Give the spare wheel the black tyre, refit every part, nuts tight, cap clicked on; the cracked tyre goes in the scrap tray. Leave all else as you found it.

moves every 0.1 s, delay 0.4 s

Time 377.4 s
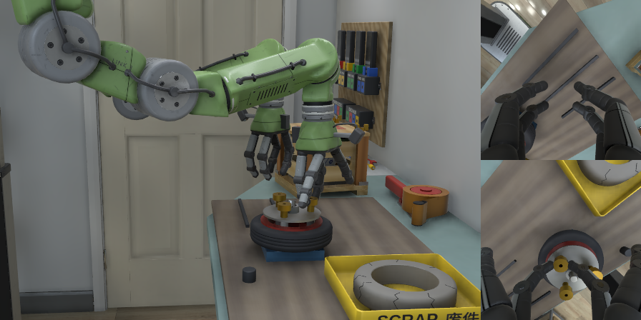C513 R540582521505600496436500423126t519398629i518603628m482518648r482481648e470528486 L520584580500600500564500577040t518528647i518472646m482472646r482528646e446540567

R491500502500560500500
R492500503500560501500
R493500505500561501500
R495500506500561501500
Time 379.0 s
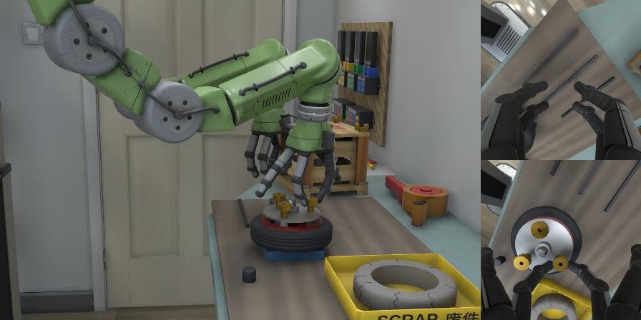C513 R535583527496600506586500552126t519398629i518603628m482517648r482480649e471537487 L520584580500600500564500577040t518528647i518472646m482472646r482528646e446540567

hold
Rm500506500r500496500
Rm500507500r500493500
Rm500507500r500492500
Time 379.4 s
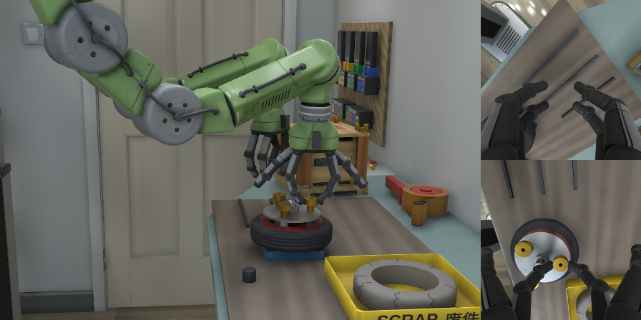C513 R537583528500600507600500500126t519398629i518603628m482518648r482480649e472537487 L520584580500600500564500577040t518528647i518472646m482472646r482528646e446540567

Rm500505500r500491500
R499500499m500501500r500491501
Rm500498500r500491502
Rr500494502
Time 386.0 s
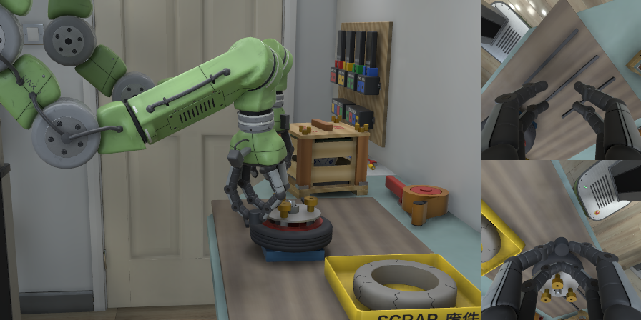C513 R513579498506599513410500544015t519486644i518517645m482504644r482496644e437542466 L519584580500600500564500577040t518528647i518472646m482472646r482528646e446539567

R520502537
R512505524
R505505510
R501502502
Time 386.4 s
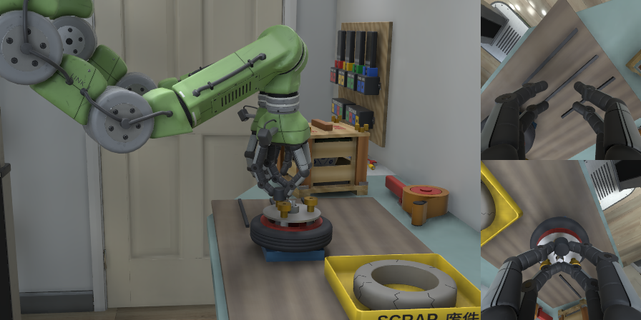C513 R525576518505599512410499544015t519486644i518517645m482504644r482496644e454538476 L520584580500600500564500577040t518528647i518472646m482472646r482528646e446540567

R500499499500500499500
R499499499t499541470i500444447
hold
hold
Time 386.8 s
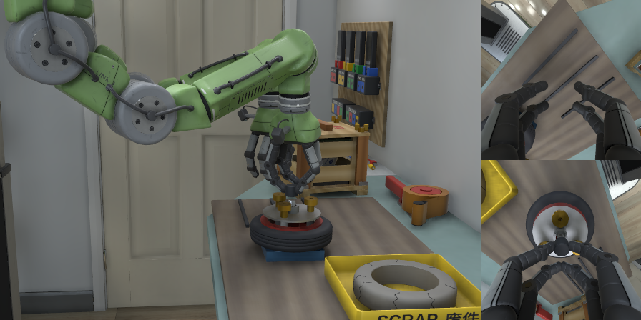C513 R530578527505599512410499544015t519486644i518517645m482504644r482496644e462536482 L520584581500600500564500577040t518528647i518472646m482472646r482528646e446540567

hold
hold
hold
hold
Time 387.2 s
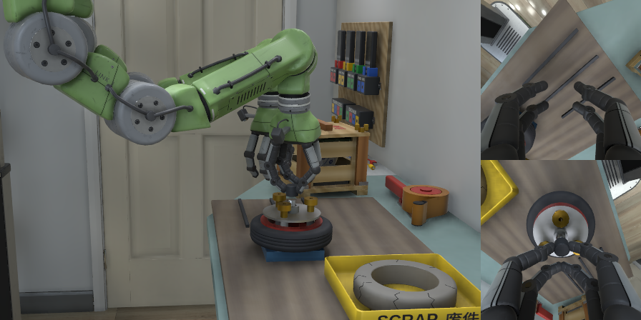C513 R530578527506599512410500544015t517486644i518517645m482504644r482496644e461536482 L520584580500600500564500577040t518528647i518472646m482472646r482528646e446540567

R499500498
R498502497
R498507498
R498510499
R499507499
hold
R499500499
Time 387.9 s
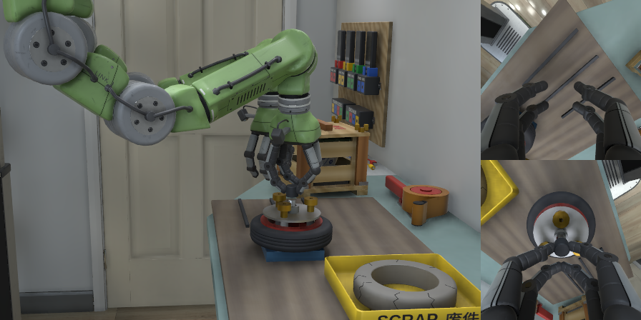C513 R530578526506599512410500544015t517486644i518517645m482504644r482496644e461537482 L520584580500600500564500577040t518528647i518472646m482472646r482528646e446540567

hold
R499501499
R499506499
R499512499
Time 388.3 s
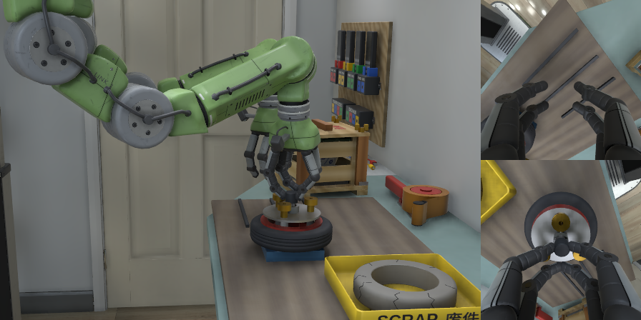C513 R530581526506599512410500544015t517486644i518517645m482504644r482496644e461538482 L520584580500600500564500577040t518528647i518472646m482472646r482528646e446540567

R499515499
R498517499t502541468i500444450
R498516499
hold
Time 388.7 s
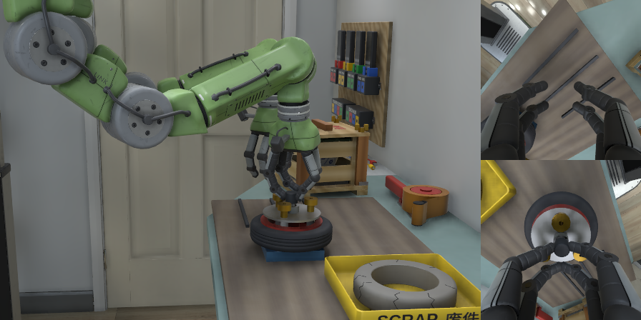C513 R530581526506599512410500544015t517486644i518517644m482504644r482496644e461538482 L519584580500600500564500577040t518528647i518472646m482472646r482528646e446539567

Rt500540470i500444451
hold
hold
R496509499
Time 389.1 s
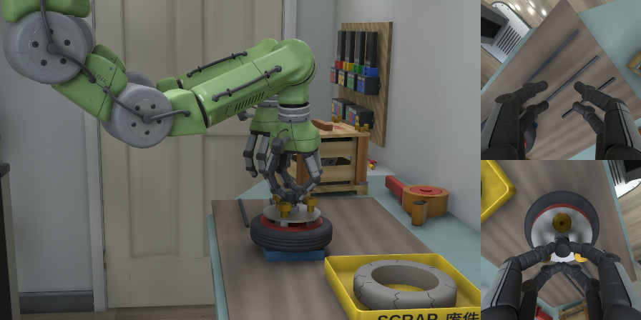C513 R530582526506599512410500543014t519488643i518518643m482504644r482496644e461538482 L519584580500600500564500577040t518528647i518472646m482472646r482528646e446539567

R496503499
R496500499
R496497499
R496496499
hold
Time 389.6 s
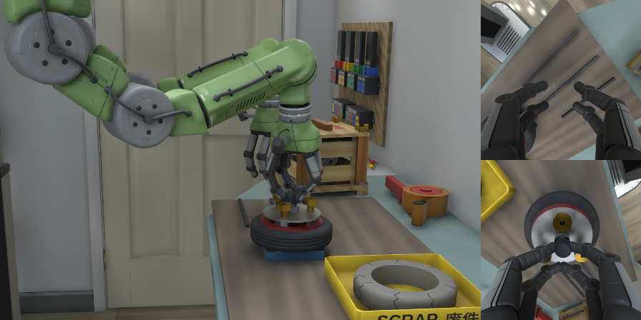C513 R530582526506599512410500544014t519488642i518518643m482504644r482496644e462538482 L519584580500600500564500577040t518528647i518472646m482472646r482528646e446540567

hold
hold
hold
R498498499t500532479i500452466m500457461r500543461
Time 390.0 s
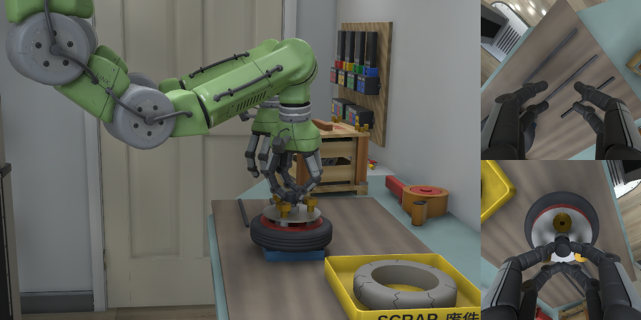C513 R530582526506599512410500543014t519488643i518518644m482504644r482496644e461538482 L520584581500600500564500577040t518528647i518472646m482472646r482528646e446540567

Rt500512495i500480493m500482491r500518491
R497499499t500499500i500499500m500500501r500500501
R498500499i500500499m500501500r500499500
R498500499t500500499i500501499m500501499r500499499
R499499499t500500499i500502500m500501499r500499499
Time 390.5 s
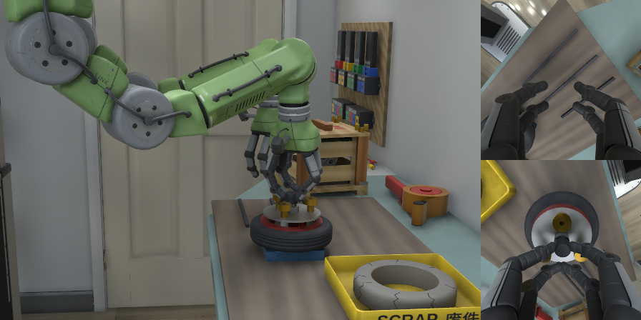C513 R530582526506599512410500543015t518487643i518519644m482504644r482496644e460538481 L520584581500600500564500577040t518528647i518472646m482472646r482528646e445540567

Rt500495501i500506501m500506500r500494500
R499497500t500490502i500508502m500514501r500486501
R499491500t500490502m500515501r500485501
R499486499t500495502i500503501m500512501r500488501
R499486499t500500501i500499501
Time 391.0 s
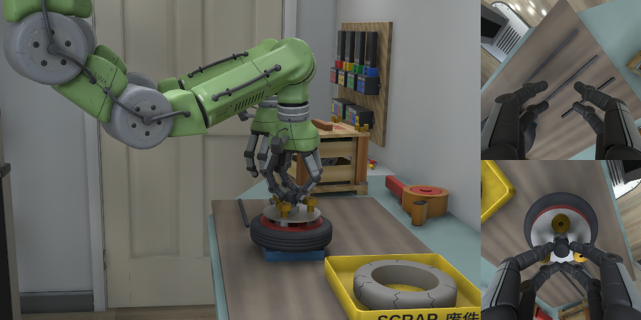C513 R530581526506599512410500544021t518484644i518521644m482507645r482493645e460538481 L520584580500600500564500577040t518528647i518472646m482472646r482528646e446539567

R499489499i500497500
R499494499
hold
hold
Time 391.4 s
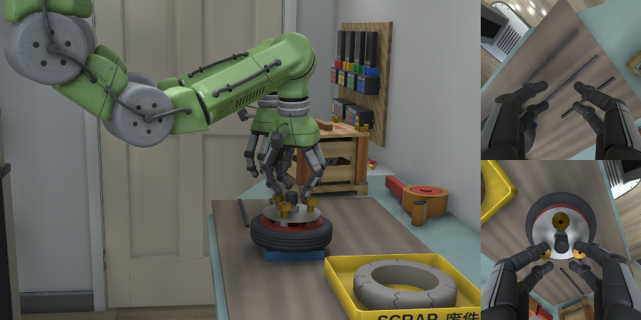C513 R530578526506599512410500544038t518474646i518528646m482522646r482478646e461537482 L520584580500600500564500577040t518528647i518472646m482472646r482528646e446539567

R500498487t500497500i500503500m500504500r500496500 L500491497t500503499i500497500m500497500r500503500
R500497473499500501500t500491500i500508500m500509500r500490500 L501482495t500509499i500492500m500491500r500508500
R501495458497500501500t500486500i500514500m500514500r500486500 L502474492t500514500i500487500m500486500r500513500
R501494449497500501500t500484500i500517500m500517500r500483500 L502471491t500516500i500483500m500483500r500517500
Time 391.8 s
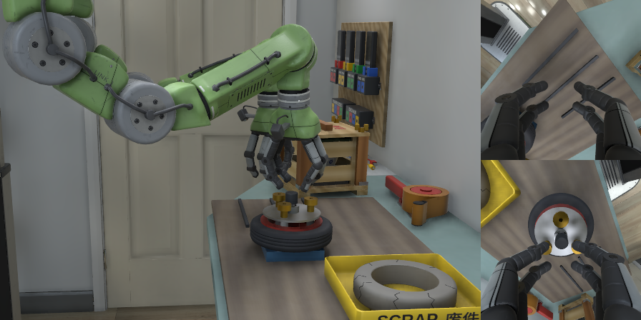C513 R530576526506599512410500544034t518475646i518526646m482524646r482476646e461536482 L520584580500600500564500577040t518528647i518472646m482472646r482528646e446540567

R502494444496500502500t500483500i500518500m500518500r500482500 L502477493t500517500i500482500m500482500r500518500
R502494442496500502500t500483500i500518500m500519500r500482500 L501487495t500517500i500482500m500482500r500518500
R502494443496500502500t500483500i500518500m500519500r500482500 L500495497t500517500i500482500m500482500r500518500
R502495444496500502500t500483500i500518500m500518500r500482500 Lt500515500i500484500m500484500r500516500
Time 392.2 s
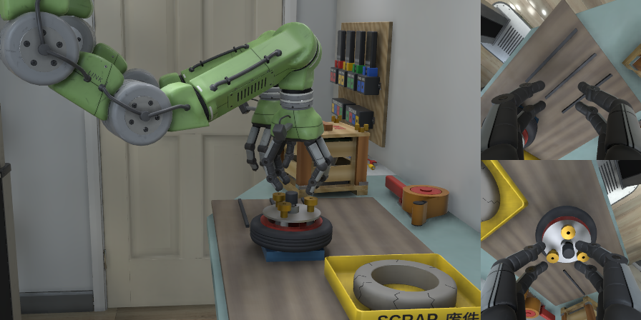C513 R530575517505599511410500544050t518466646i518533647m482532646r482467646e460536478 L520578579500600500564500577055t518536646i518465646m482465646r482535646e447537567

R502494445495500502500t500488500i500513500m500513500r500487500 L499499500
R501495447495500501500
R501498459497500501500
R500502473498500501500
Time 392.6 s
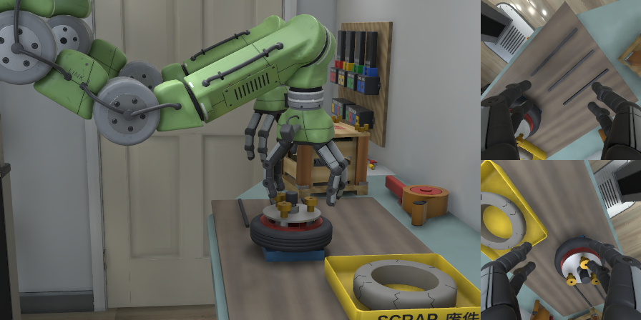C513 R531572493503600506410500544095t518444647i518555647m482555647r482445647e458534471 L521572577500600500564500577100t518558647i518443647m482442647r482557647e448533566

R500502487
hold
hold
hold
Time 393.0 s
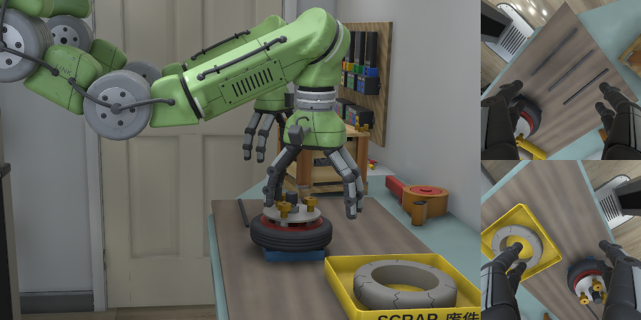C513 R531571472501600502410500544120t518432647i518568647m482568647r482432647e458531466 L521572577500600500564500577119t518568647i518432647m482432647r482567647e449533566

hold
hold
hold
hold
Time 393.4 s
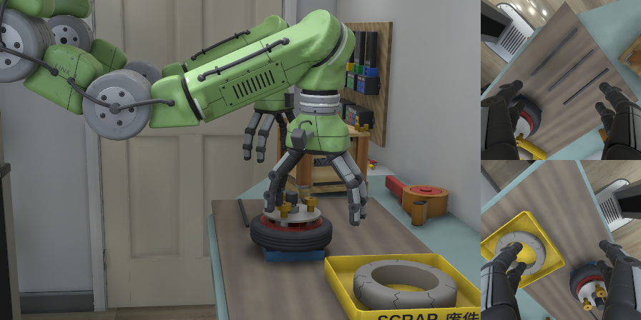C513 R532571469500600501410500543120t518432647i518568647m482568647r482432647e458531465 L521572577500600500564500577119t518568646i518432647m482432647r482568647e449533566

R499500500
hold
hold
hold
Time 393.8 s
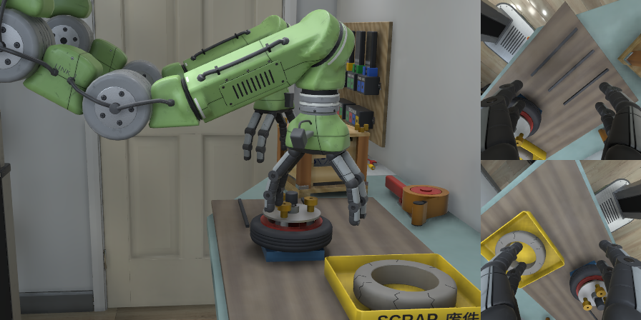C513 R532571469500600500410500543120t518432647i518568647m482568647r482432647e458531465 L521571577500600500564500577119t518568646i518432647m482432647r482568647e448533566

hold
hold
hold
hold
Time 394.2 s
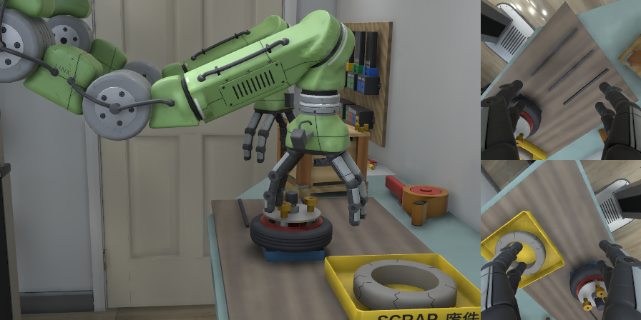C513 R532572469500600500410500543120t518432647i518568647m482568647r482432647e458531465 L521572577500600500564500577119t518568646i518432647m482432647r482568647e448533566

done
